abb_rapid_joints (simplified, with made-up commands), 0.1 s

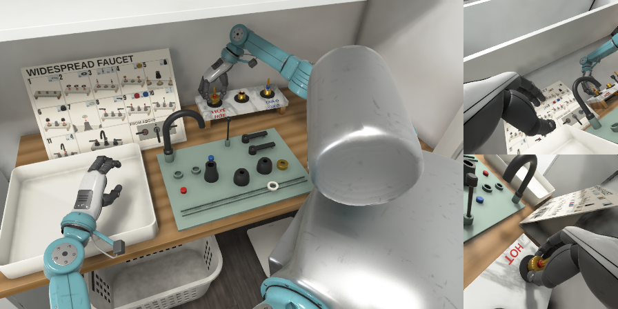R joints 95 37 -59 32 98 -83 -64, 660 -375 90, 0 0 -100, 55 83 0, 29, tips 15 25 124, 21 69 126, 4 70 126. L joints 49 43 -34 98 126 -29 -57, 588 109 148, 35 -78 -52, -37 39 -84, 40, tips 15 -19 124, 21 -75 125, 4 -74 125. Torso joints 229. Base. Camera 81 375 709, 40 -60 -69, -82 -57 2
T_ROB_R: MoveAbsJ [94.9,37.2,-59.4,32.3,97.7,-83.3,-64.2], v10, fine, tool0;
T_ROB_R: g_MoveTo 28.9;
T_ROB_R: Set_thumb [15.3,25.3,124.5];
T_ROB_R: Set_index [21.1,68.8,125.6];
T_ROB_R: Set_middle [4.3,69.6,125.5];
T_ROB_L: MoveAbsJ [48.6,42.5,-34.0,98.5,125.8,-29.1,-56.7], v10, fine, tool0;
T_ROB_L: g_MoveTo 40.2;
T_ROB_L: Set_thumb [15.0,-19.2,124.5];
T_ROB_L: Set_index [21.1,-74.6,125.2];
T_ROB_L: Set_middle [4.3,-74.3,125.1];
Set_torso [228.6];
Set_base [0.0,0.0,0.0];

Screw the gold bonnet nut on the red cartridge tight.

T_ROB_R: MoveAbsJ [94.6,37.7,-59.4,33.2,97.6,-82.9,-63.3], v40, fine, tool0;
T_ROB_R: g_MoveTo 12.7;
T_ROB_R: Set_thumb [17.3,46.8,117.7];
T_ROB_R: Set_index [20.2,54.3,121.1];
T_ROB_R: Set_middle [4.3,61.7,122.6];
T_ROB_L: g_MoveTo 40.4;
T_ROB_L: Set_thumb [14.5,-18.7,124.2];
T_ROB_L: Set_index [21.1,-74.7,125.2];
T_ROB_L: Set_middle [4.3,-74.7,125.1];
Set_base [-0.1,0.0,0.0];
